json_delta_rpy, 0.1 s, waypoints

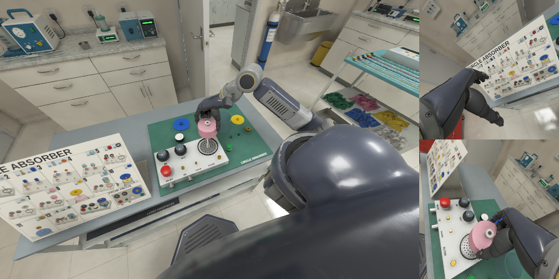R 429 -219 208, -9 14 -99, 81 59 1, 52, tips 15 -1 125, 16 87 126, 6 45 63, -10 43 56, -22 42 51. L 319 370 309, 0 0 -100, -100 0 0, 96, tips 15 12 123, 21 -106 124, 4 -106 125, -13 -107 122, -28 -104 102. Base. Head -30 54. Camera 96 -37 629, 51 -30 -81, -50 -86 0

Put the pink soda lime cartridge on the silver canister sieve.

{"right": {"position": {"x": 1.4, "y": 0.0, "z": -7.1}, "rotation": {"roll": 0.3, "pitch": -0.9, "yaw": 0.5}, "grip": 0.39, "thumb": {"thumb_x": -0.1, "thumb_y": 11.8, "thumb_z": 1.1}, "index": {"index_x": 0.1, "index_y": -12.6, "index_z": -0.5}, "middle": {"middle_x": 0.0, "middle_y": 0.0, "middle_z": -0.1}, "ring": {"ring_x": -0.2, "ring_y": 0.3, "ring_z": -0.4}, "little": {"little_x": 0.7, "little_y": -0.9, "little_z": 0.8}}, "left": {"position": {"x": -0.1, "y": 0.1, "z": 0.0}, "rotation": {"roll": 0.0, "pitch": -0.1, "yaw": 0.0}}, "head": {"pan": 0.3, "tilt": 0.0}}
